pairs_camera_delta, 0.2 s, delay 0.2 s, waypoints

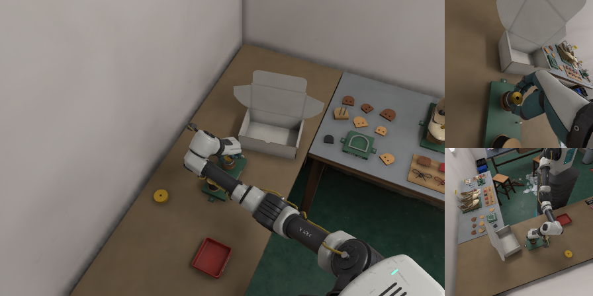R 22 35 1400, 4 58 81, 79 -52 33, 26, tips 16 26 124, 23 67 125, 6 66 125, -10 40 64, -21 39 58. Base. Camera 2051, -4 -58 -82

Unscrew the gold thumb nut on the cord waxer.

position x=+1 y=+0 z=+0 rotation rx=-0.6 ry=-13.2 rz=-18.2 grip=-15 thumb thumb_x=+0 thumb_y=+9 thumb_z=-2 index index_x=-1 index_y=-5 index_z=-1 middle middle_x=+0 middle_y=-5 middle_z=-2 ring ring_x=+0 ring_y=+0 ring_z=-3 little little_x=+1 little_y=+0 little_z=-2 | base forward=+0 left=+0 turn_left=+0.0
